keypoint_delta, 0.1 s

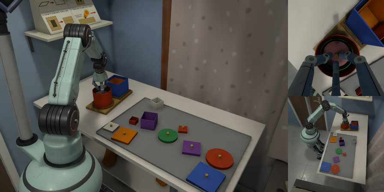R -295 727 1336, -8 97 22, 97 12 -19, 19, tips 0 -17 147, 15 9 147, -15 8 146. Base. Camera 862, -1 51 86, 100 2 0

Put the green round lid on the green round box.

R504477497496499501505501499t500500500i501500500m500500500 B500500500
